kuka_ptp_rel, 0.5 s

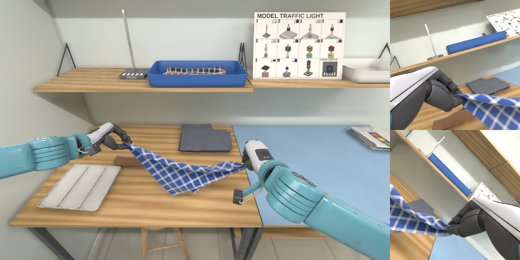R joints 45 39 -54 130 -4 -83 63, 519 -153 1059, 53 0 -85, 85 1 53, 0, tips 13 41 125, 20 50 125, 4 48 125. L joints 94 61 -106 104 21 -22 104, 602 231 1060, 37 -48 -79, -92 -9 -37, 0, tips 16 -38 124, 21 -53 125, 4 -53 124. Torso joints 358. Base. Head 0 34. Camera 140 0 1433, 83 0 -56, 0 -100 0

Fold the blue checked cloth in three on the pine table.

R: PTP_REL {A1 -2.56, A2 0.73, A3 -0.76, A4 2.98, A5 -3.36, A6 -0.88, A7 1.22}
L: PTP_REL {A1 -2.46, A2 3.29, A3 1.98, A4 6.96, A5 -6.55, A6 -7.05, A7 0.14}
L: GRIP(0.0)
